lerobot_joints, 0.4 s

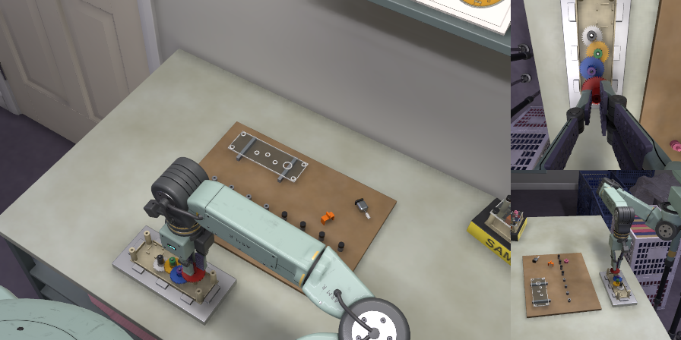R joints 35 106 -72 130 -66 93 -1, 509 189 99, 0 0 -100, 99 14 0, 10. Torso joints 600. Base. Camera 148 -277 1148, 46 40 -80, 66 -75 1
{"j1.pos": 35.5, "j2.pos": 106.4, "j3.pos": -71.6, "j4.pos": 129.6, "j5.pos": -65.7, "j6.pos": 92.9, "j7.pos": -0.6, "grip.pos": 8, "t1.pos": 600.4, "forward.pos": 0.0, "left.pos": 0.0, "turn_left.pos": 0.0}

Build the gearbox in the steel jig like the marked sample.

{"j1.pos": 35.9, "j2.pos": 106.1, "j3.pos": -72.1, "j4.pos": 130.6, "j5.pos": -66.7, "j6.pos": 92.3, "j7.pos": -0.3, "grip.pos": 0, "t1.pos": 600.4, "forward.pos": -0.2, "left.pos": 0.0, "turn_left.pos": 0.0}
